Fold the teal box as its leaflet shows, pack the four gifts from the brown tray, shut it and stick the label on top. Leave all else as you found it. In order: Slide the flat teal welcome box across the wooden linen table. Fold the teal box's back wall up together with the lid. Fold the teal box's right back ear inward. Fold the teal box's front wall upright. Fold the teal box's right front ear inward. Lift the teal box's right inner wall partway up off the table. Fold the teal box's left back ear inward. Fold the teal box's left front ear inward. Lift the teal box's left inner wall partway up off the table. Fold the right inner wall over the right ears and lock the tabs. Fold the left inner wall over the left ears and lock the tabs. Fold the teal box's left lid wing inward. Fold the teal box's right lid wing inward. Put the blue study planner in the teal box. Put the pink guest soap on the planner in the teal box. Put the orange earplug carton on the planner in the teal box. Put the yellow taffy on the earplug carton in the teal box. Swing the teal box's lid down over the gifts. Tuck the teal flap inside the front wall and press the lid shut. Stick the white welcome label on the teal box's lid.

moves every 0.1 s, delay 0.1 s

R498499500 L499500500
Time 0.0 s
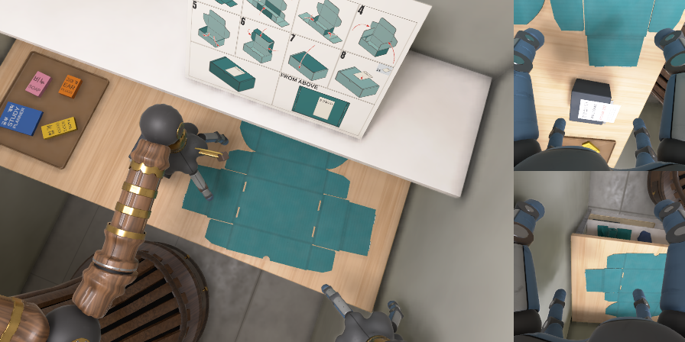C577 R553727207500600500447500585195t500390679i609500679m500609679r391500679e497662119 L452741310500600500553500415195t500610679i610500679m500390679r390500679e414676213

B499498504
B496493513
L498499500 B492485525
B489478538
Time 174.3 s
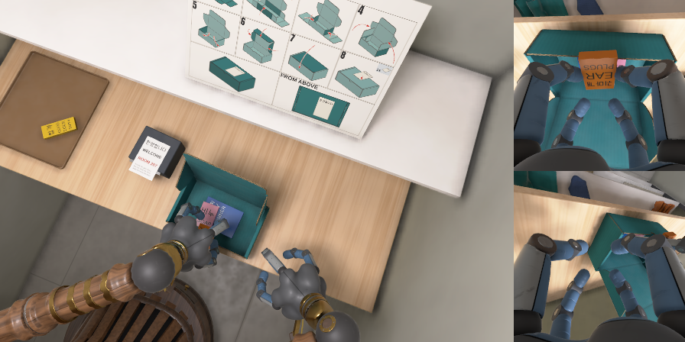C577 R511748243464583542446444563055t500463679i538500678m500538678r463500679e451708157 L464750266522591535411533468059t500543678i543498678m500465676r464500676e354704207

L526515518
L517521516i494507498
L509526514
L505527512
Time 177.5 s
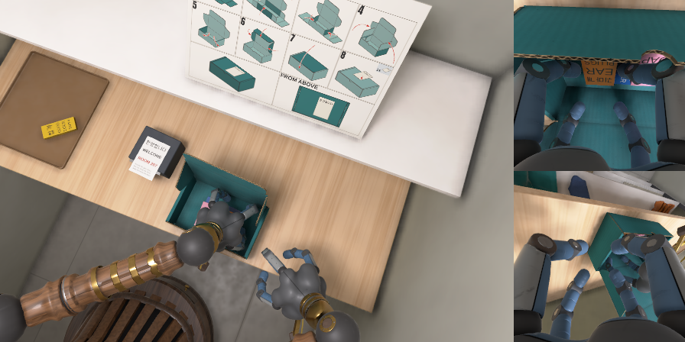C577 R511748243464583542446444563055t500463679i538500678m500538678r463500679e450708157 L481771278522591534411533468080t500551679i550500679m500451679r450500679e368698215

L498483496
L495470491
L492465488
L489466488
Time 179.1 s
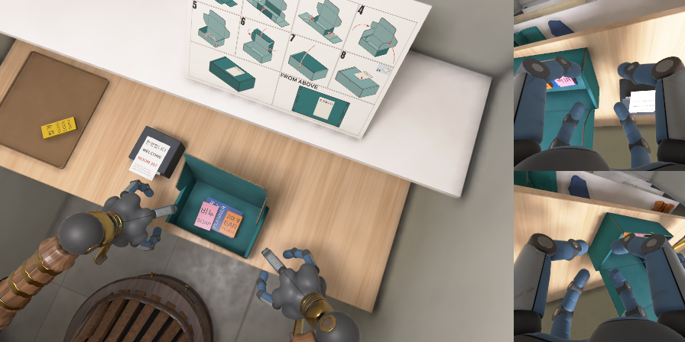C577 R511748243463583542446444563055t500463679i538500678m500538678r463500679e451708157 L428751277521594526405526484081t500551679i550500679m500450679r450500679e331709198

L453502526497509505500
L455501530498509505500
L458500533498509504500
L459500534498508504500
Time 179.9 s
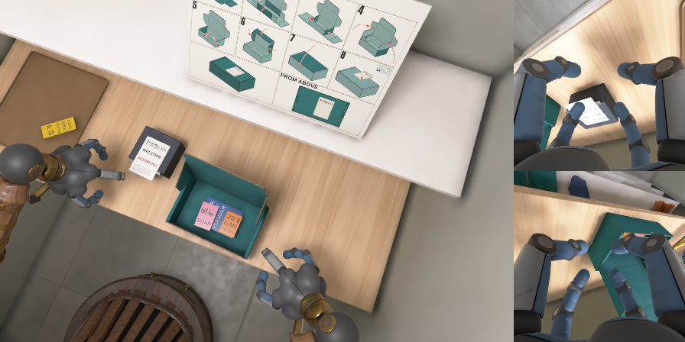C577 R511748243464583542446444563055t500463679i538500678m500538678r463500679e451708157 L387753305514598512401512512081t500551679i550500679m500450679r450500679e330709205

L462509535498508504500
L462511535498508504500
L462512534499507504500
L462512534499507504500e511492527
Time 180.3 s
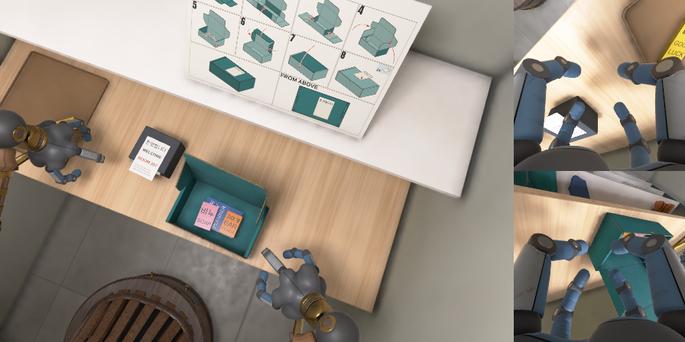C577 R511748243464583542446444563055t500463679i538500678m500538678r463500679e451708157 L372757318510599507403509522081t500551679i550500679m500450679r450500679e334707215

L462512534499508504500
L463512534499508505500
L463512534499508505500
L464511533499508504500
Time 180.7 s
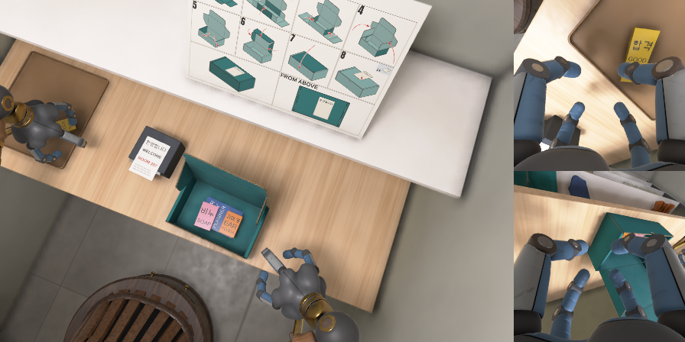C577 R511748243464583542446444563055t500463679i538500678m500538678r463500679e451708157 L354763335505600502406504535081t500551679i550500679m500450679r450500679e337703228

L468509528499506504500
L476506520499504503500
L487503512500503502500
L495501504
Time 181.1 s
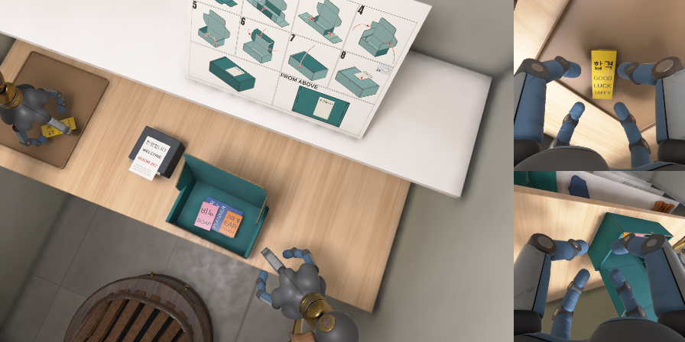C577 R511748243464583542446444563055t500463679i538500678m500538678r463500679e450708157 L341767346501600499410502543081t500551679i550500679m500450679r450500679e337697241

hold
L500499499
hold
hold
hold
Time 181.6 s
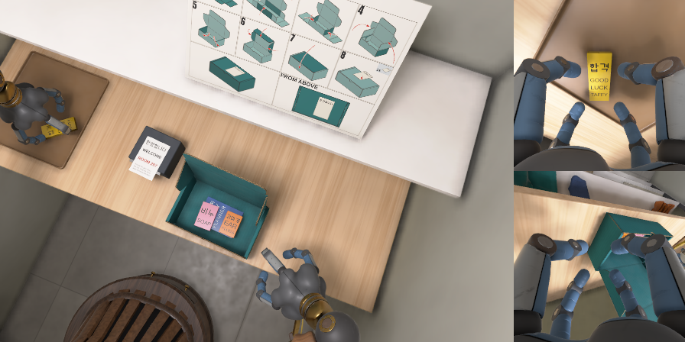C577 R511748243464583542446444563055t500463679i538500678m500538678r463500679e450708157 L341767346500600500410500544081t500551679i550500679m500450679r450500679e337697242

L500500499
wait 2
L500499499
hold
L500500499t500503500i503500500m500497500r497500500
L499505499t500504500i505500500m500495500r495500500
L499512498500501500500t500504500i504500500r496500500
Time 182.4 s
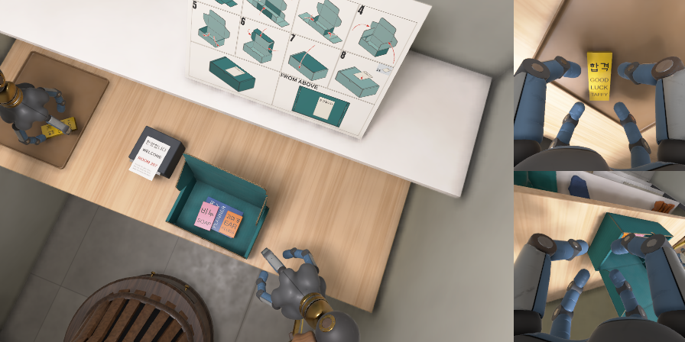C577 R511748243464583542446444563055t500463679i538500678m500538678r463500679e450708157 L341768346500600500410500544081t500551679i550500679m500450679r450500679e337697242

L499517498501502500500
L499518499
L499516499
L500512499500500500500
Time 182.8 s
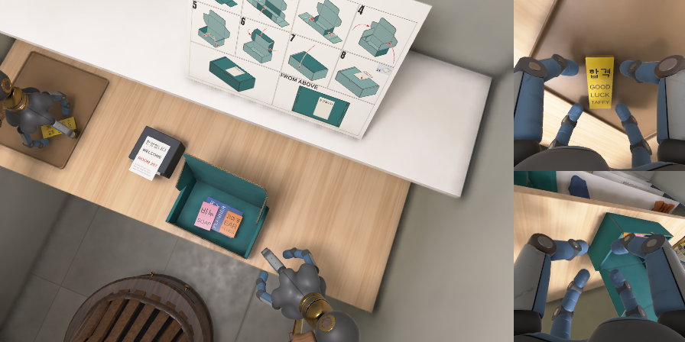C577 R511748243464583542446444563055t500463679i538500678m500538678r463500679e450708157 L341775346500600500411500546090t500555679i555500679m500445679r445500679e336697242

L500506499
L499502499
hold
hold
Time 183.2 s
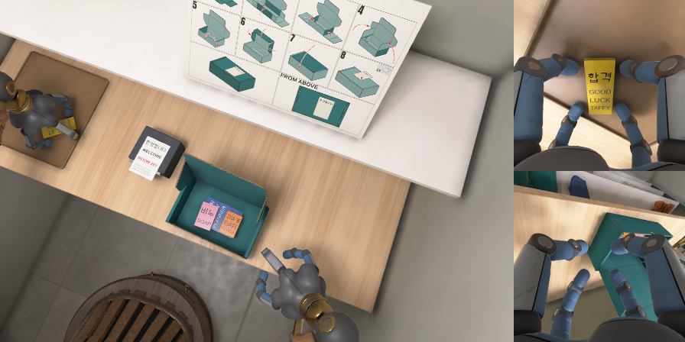C577 R511748243464583542446444563055t500463679i538500678m500538678r463500679e450708157 L341777346500600500411500546090t500555679i555500679m500445679r445500679e336697242

Lt500495500i495500500m500505500r505500500
Lt500489500i489500500m500511500r511500500
Lt500488500i488500500m500512500r512500500
Lt500488500i488500500m500512500r512500500
Lt500488500i489500500m500512500r512500500
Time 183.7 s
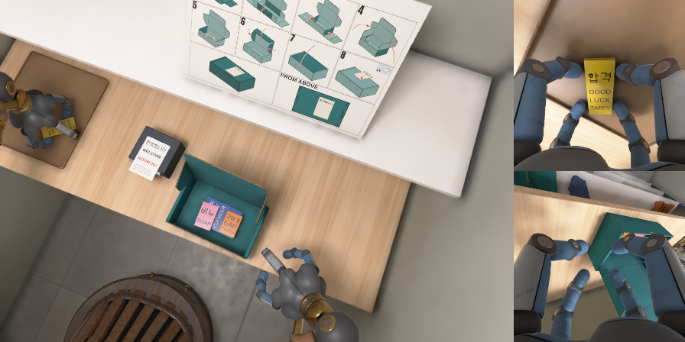C577 R511748243464583542446444563055t500463679i538500678m500538678r463500679e451708157 L341777346500600500411500546072t500546679i547500679m500453679r453500679e336697242

Lt500496500m500507500r507500500
Lt500499498i496501498m500504498r503500498
Lt500496497i492501496m500508496r507499496
Lt500493496i489501495m500510495r510499495
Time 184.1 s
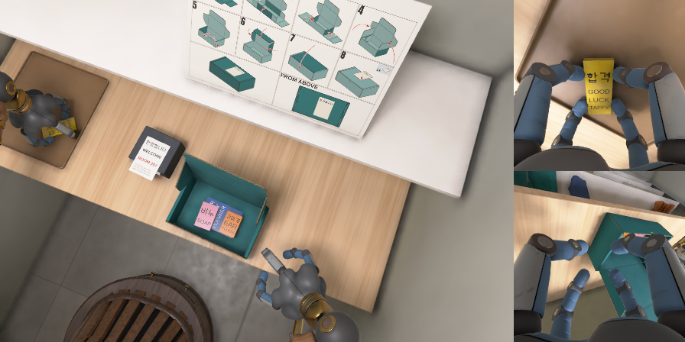C577 R511748243464583542446444563055t500463679i538500678m500538678r463500679e451708157 L341777346500600500411500546063t500541679i542500679m500459680r459501680e336697242

Li490500496
Li491501497m499509497r508498497
hold
Li491502497
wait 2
L500496499
L500490499
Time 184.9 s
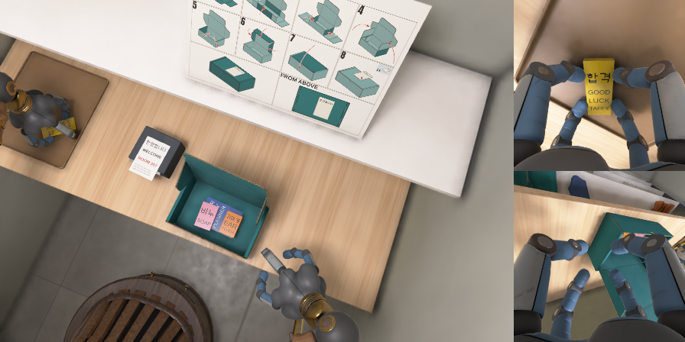C577 R511748243464583542446444563055t500463679i538500678m500538678r463500679e451708157 L341778346500600500411500546060t500540678i541499678m501460678r460501678e336697242

L500482499
L500476498
L503471495500499500500i491503497m497509497
L508469491500498500500
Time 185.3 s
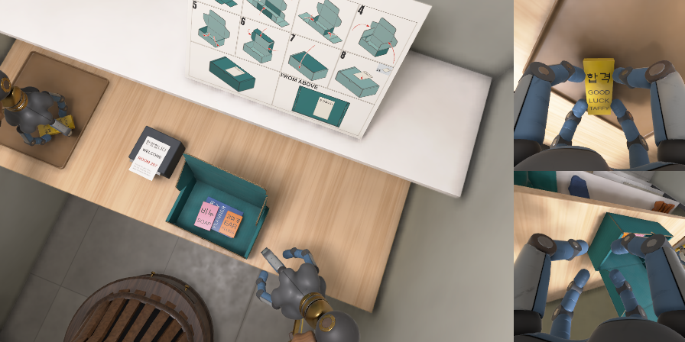C577 R511748243464583542446444563055t500463679i538500678m500538678r463500679e450708157 L341771346500600500411500546060t500540678i541499678m501460678r460501678e336698241

L518477481500496500500
L528486472499494500500
L534492465499492500500
L537492463500492500500
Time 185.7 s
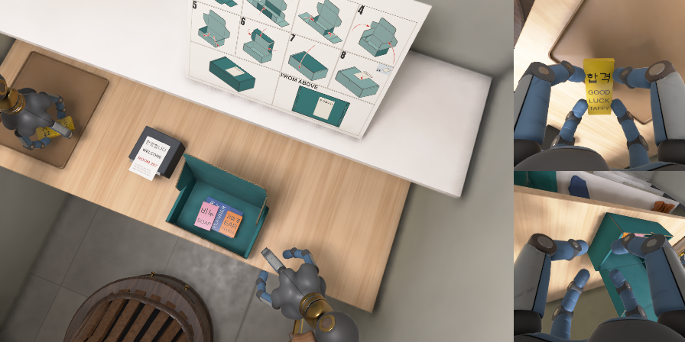C577 R511748243464583542446444563055t500463679i538500678m500538678r463500679e450708157 L349761338500600501408500540060t500540678i541499678m501460678r460501678e337700234

L538494462499492500500i491504497r508497497
L538494462499491499500
L537494462499491499500
L537493462499492499500
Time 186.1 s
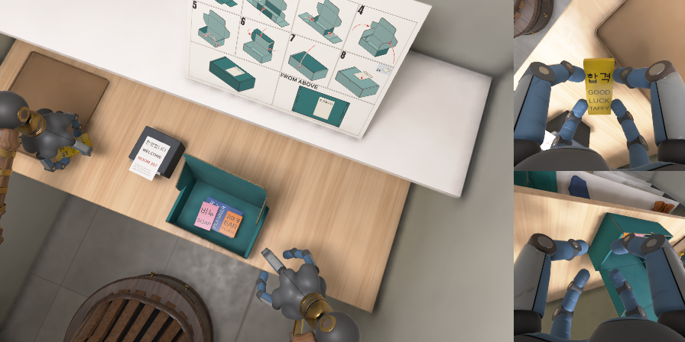C577 R511748243464583542446444563055t500463679i538500678m500538678r463500679e451708157 L366758322500600501404499528061t500540678i541500678m501460678r460501678e338704223

L538493462499492500500
L538495462499491500500
L537497462499491499500
L537498462499492499500
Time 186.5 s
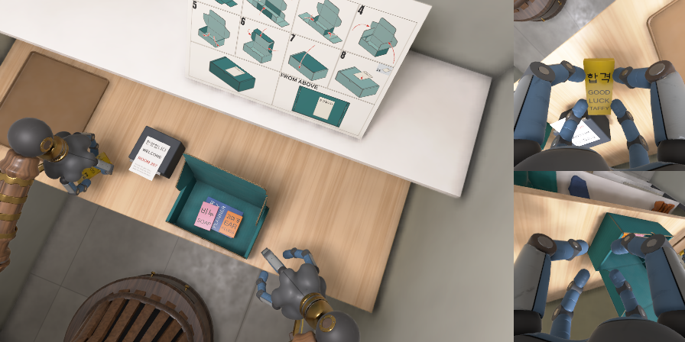C577 R511748243464583542446444563055t500463679i538500678m500538678r463500679e451708157 L382755306499600501401499515061t500540678i541500678m501460678r460501678e337706214

L537499463499492499500
L538500463500492499500
L538500463500491500500
L539499465499491500500
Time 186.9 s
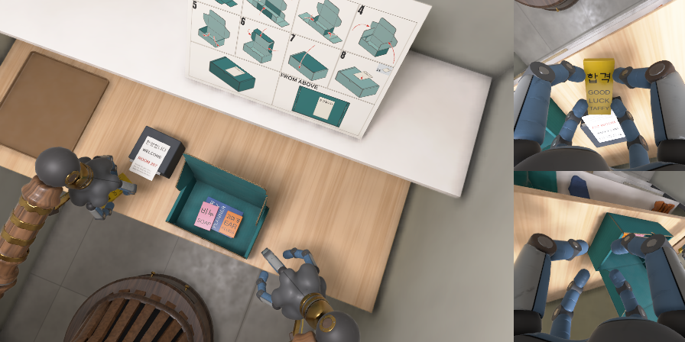C577 R511748243464583542446444563055t500463679i538500678m500538678r463500679e451708157 L399755290500600501400500502061t500540678i541500678m501460678r460501678e337707209

L541498468499491499500
L543498472499491499500
L546497476500491499500e524495504
L547496479500490499500i491505497m496509497r508496497
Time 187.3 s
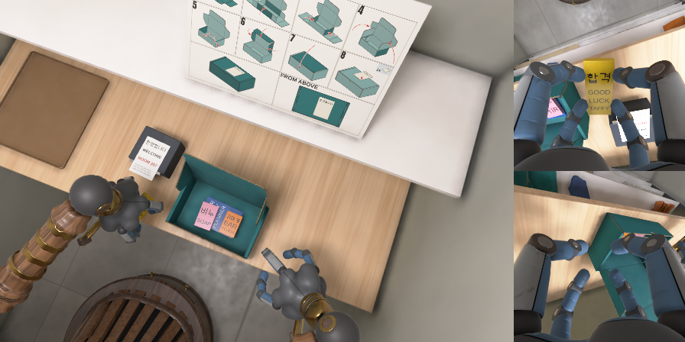C577 R511748243464583542446444563055t500463679i538500678m500538678r463500679e451708157 L418755277499600500401499488061t500540678i541500678m501460678r460501678e342707208

L548496480500490499500
L548497481500491499500
L548497481499492499500
L548497483499492499500
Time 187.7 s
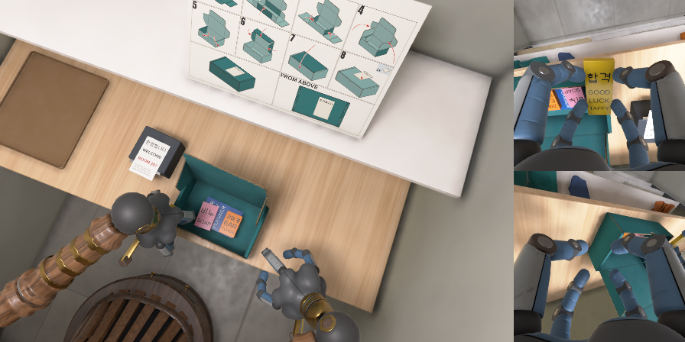C577 R511748243464583542446444563055t500463679i538500678m500538678r463500679e451708157 L440754268499600501404500473061t500540678i541500678m501460678r460500678e355703211

L547497492500494499500
L546498504500497499500
L546499514500499499500
L544500518
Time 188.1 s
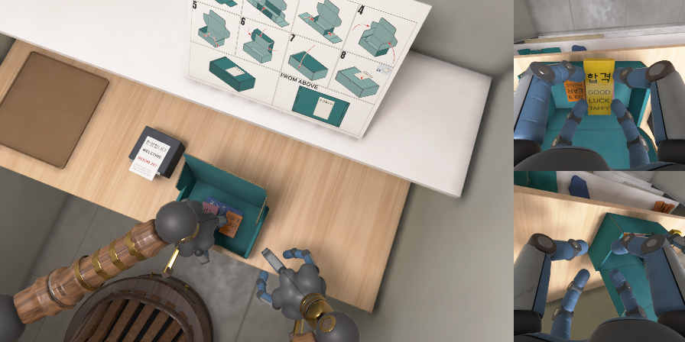C577 R511748243464583542446444563055t500463679i538500678m500538678r463500679e450708157 L461753265499600500407499464061t500540678i541500678m501460678r460500678e370696216

L534503516
L522508511
L509520506
L501530503
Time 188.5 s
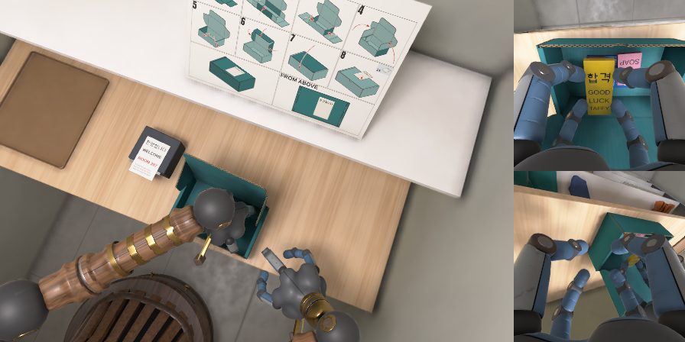C577 R511748243464583542446444563055t500463679i538500678m500538678r463500679e450708157 L477756271499600500407499464061t500540678i541500678m501460678r460500678e385686223

L498530501
L498523500
L498516500
L498511500
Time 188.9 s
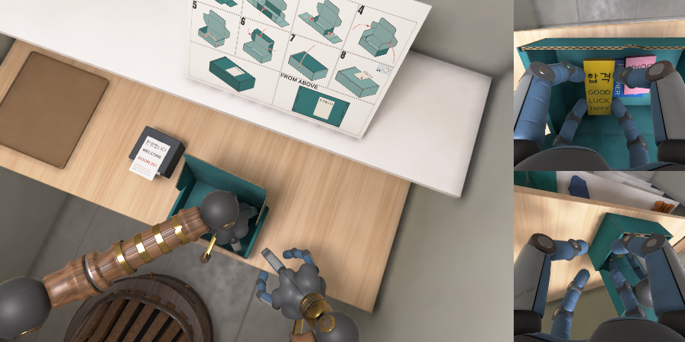C577 R511748243464583542446444563055t500463679i538500678m500538678r463500679e450708157 L478768272499600500407499464061t500540678i541500678m501460678r460500678e386684224

L498505500
hold
hold
hold
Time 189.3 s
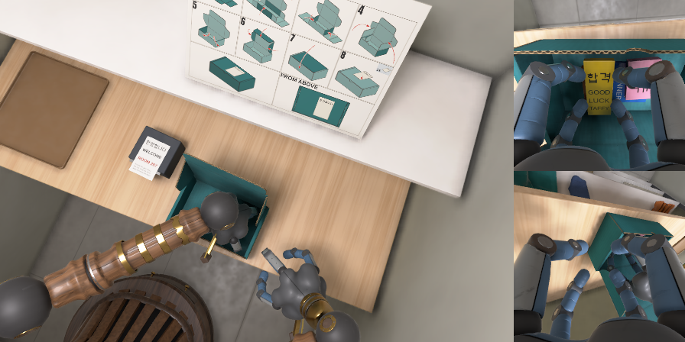C577 R511748243464583542446444563055t500463679i538500678m500538678r463500679e450708157 L478771272500600500407500464061t500540678i541500678m501460678r460500678e386684224

Li491506497m495509497
hold
L498498500
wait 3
R494500503498501505500t500505500i496500500m500495500r505500500 Lt500497499i495503499m498504499r504498499
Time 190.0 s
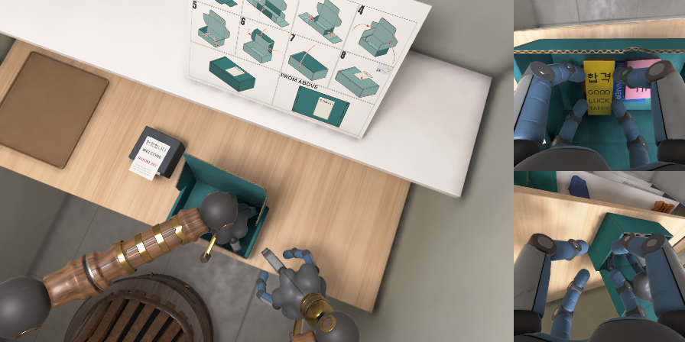C577 R511748243464583542446444563055t500463679i538500678m500538678r463500679e450708157 L477771272500600500407500464061t500540678i541500678m500460678r460500678e386685224

R490502506496503511500t500511500i490500500m500490500r511500500 L499498499t500501500i499500500m500501500r501500500
R488503507495503515500t500511500i489500500m500489500r512500500 Li501500500m500499500r499500500
R487503506495503517500t500512500i489500500m500488500r512500500 L499497500t500501500i501500500m499498500r498500500
R487503506495504517500t500507500i489500500m500488500r511500500 L498493500t500502500i502501500m499497500r498499500
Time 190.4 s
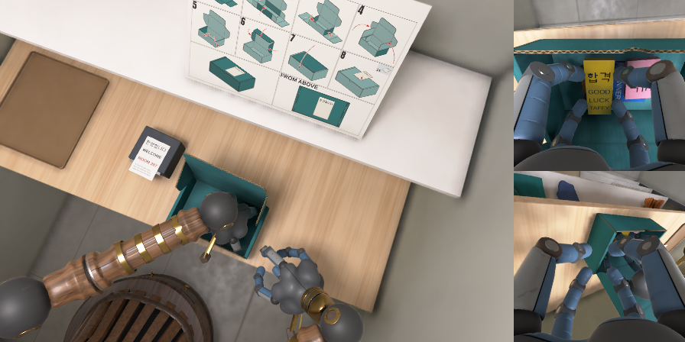C577 R507749245453579539456441567038t500472679i530500679m500530679r471500679e455708158 L477771272500600500407500464063t500542678i542500678m501459678r459501678e386685224

R487503506495504517500t500505500i494500500m500495500r505500500 L497486500t500503500i503501500m499497500r497499500
R486503506495504517500t500504500i495500500m500495500r504500500 L493472501t500508500i508501500m500493500r493499500
R487504505495504516500t500502499i498500499m500497499r503500498 L488460503501500500500i506500500m500493500e493507495
R486510505496503514500t500506497i492500496m500490495r510500495 L482455499504500499500r494500500e485514489
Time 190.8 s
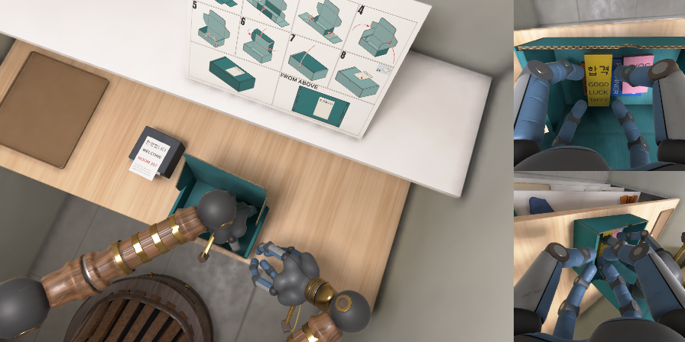C577 R501750248436568536476438575021t500480679i521500679m500521679r480500679e462706160 L476764273500600500407500464071t500546678i546500678m500455678r455500678e384686223

R487517505497502511500t500501499i499500499m500498499r502500499 L478454493507500497500i502500500e477518486
R489519504498502506500t500504499i495500498m500495498r505500498 L476453488509500496500r498500501e474519484
R492517503t500506497i492500496m500492496r508500496 L479451487511499495500t500500501
R495511501t500507496i489500494m500490494r511500494 L487449492513499495500
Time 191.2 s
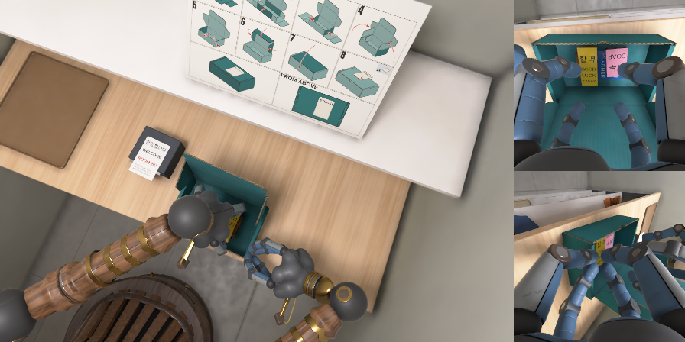C577 R496757250427558535490439579012t500484677i517500677m500515677r485500677e465705161 L468744271505599510407508465081t500551678i550500679m500450678r449500678e374694217

Rt500496502i504500503m500505503r494500503 L498448498514500495500
L509449505515500495500
L516451510514500494500
Rt500498502r496500502 L519456515513500494500
